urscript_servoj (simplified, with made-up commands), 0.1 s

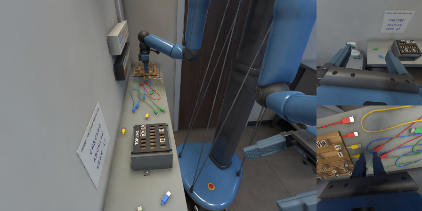R joints 55 -4 111 0 -107 -33, 268 -479 88, 0 1 -100, 37 93 1, 22. L joints 67 2 119 67 -101 109, 402 455 292, 84 -33 -42, -43 -89 -16, 94. Torso joints 803. Base. Camera 620 515 552, -32 -74 -59, -91 42 -3
right: servoj([0.9554, -0.0749, 1.9450, 0.0075, -1.8734, -0.5771])
right: rq_move(195)
left: servoj([1.1680, 0.0316, 2.0764, 1.1777, -1.7639, 1.9005])
left: rq_move(0)
set_torso([0.803])
set_base([0.000, 0.000, 0.0000])

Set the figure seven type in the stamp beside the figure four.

right: servoj([1.1013, -0.0324, 1.8861, -0.0010, -1.8534, -0.7252])
left: servoj([1.1672, 0.0311, 2.0772, 1.1767, -1.7632, 1.9009])
set_base([0.000, 0.000, -0.0001])
